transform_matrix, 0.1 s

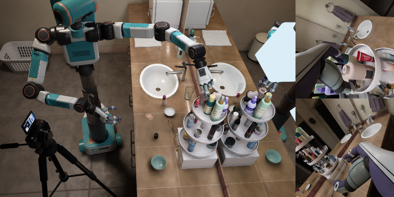R 483 166 383, -17 94 -29, 99 16 -5, 63, tips 15 8 122, 21 87 123, 4 87 123, -12 87 119, -27 88 105. L 580 659 597, 21 38 -90, -96 25 -12, 59, tips 15 -10 122, 23 -85 123, 7 -84 123, -8 -31 78, -18 -32 70. Camera 1401 95 1602, -63 18 -76, 23 97 4
right matrix: -0.004 0.986 -0.166 0.483 0.298 0.160 0.941 0.166 0.955 -0.045 -0.295 0.383; gripper: 0.063; thumb: 0.015 0.008 0.122; index: 0.021 0.087 0.123; middle: 0.004 0.087 0.123; ring: -0.012 0.087 0.119; little: -0.027 0.088 0.105
left matrix: -0.183 -0.959 0.215 0.580 -0.887 0.255 0.385 0.659 -0.424 -0.120 -0.898 0.597; gripper: 0.059; thumb: 0.015 -0.010 0.122; index: 0.023 -0.085 0.123; middle: 0.007 -0.084 0.123; ring: -0.008 -0.031 0.078; little: -0.018 -0.032 0.070

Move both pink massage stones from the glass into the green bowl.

right matrix: -0.004 0.986 -0.166 0.484 0.298 0.160 0.941 0.166 0.955 -0.045 -0.295 0.383; gripper: 0.064; thumb: 0.015 0.007 0.122; ring: -0.012 0.088 0.119
left matrix: -0.132 -0.964 0.229 0.584 -0.899 0.214 0.381 0.668 -0.417 -0.156 -0.895 0.622; gripper: 0.055; thumb: 0.015 -0.013 0.122; index: 0.023 -0.083 0.123; middle: 0.007 -0.081 0.123; ring: -0.008 -0.031 0.077
